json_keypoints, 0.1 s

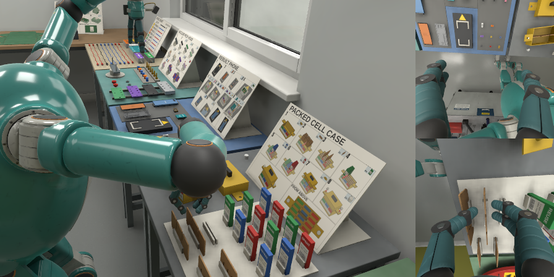R 385 -192 77, 0 -1 -100, 100 0 0, 23, tips 0 -21 145, 12 19 147, -12 20 147. L 370 356 405, 0 -1 -100, 0 -100 1, 126, tips 0 75 145, 12 -74 147, -12 -74 147. Base. Camera 114 -907 696, 35 81 -46, 92 -38 5
{"right": {"points": [385.4, -190.7, 196.8, 363.4, -192.3, 76.9, 406.7, -192.5, 76.7], "thumb": [0.0, -20.7, 145.4], "index": [11.5, 19.4, 146.8], "middle": [-11.5, 19.9, 146.8]}, "left": {"points": [370.0, 356.6, 524.6, 370.5, 282.9, 405.1, 370.1, 429.0, 404.2], "thumb": [0.0, 75.1, 145.4], "index": [11.5, -74.0, 146.6], "middle": [-11.5, -74.0, 146.6]}, "base": [0.0, 0.0, 0.000]}

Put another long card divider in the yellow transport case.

{"right": {"points": [386.5, -190.4, 182.2, 369.0, -191.5, 62.3, 403.2, -191.6, 62.2], "thumb": [0.0, -15.9, 145.4], "index": [11.5, 13.4, 146.8], "middle": [-11.5, 15.0, 146.8]}, "left": {"points": [370.0, 356.5, 524.7, 370.5, 282.8, 405.2, 370.1, 428.9, 404.3]}, "base": [0.1, 0.1, 0.000]}
